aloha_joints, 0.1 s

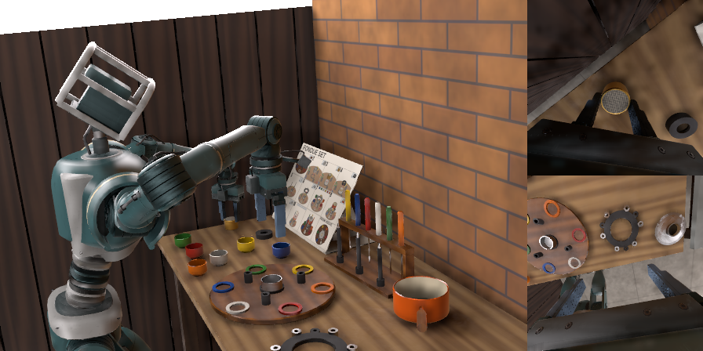R joints -10 115 30 117 -59 94 -143, 338 -338 318, -1 0 -100, 0 -100 0, 110. L joints 86 64 -107 63 -83 72 -141, 486 530 41, 0 1 -100, 65 -76 -1, 48. Torso joints 383. Base. Camera -104 -1618 803, 31 91 -27, 94 -34 -8
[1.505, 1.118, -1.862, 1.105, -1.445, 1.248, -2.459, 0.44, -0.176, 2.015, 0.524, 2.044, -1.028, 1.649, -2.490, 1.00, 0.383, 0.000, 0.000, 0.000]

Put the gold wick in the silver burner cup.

[1.541, 1.135, -1.854, 1.138, -1.459, 1.287, -2.445, 0.35, -0.174, 2.013, 0.524, 2.045, -1.029, 1.650, -2.490, 1.00, 0.383, 0.000, 0.000, 0.000]
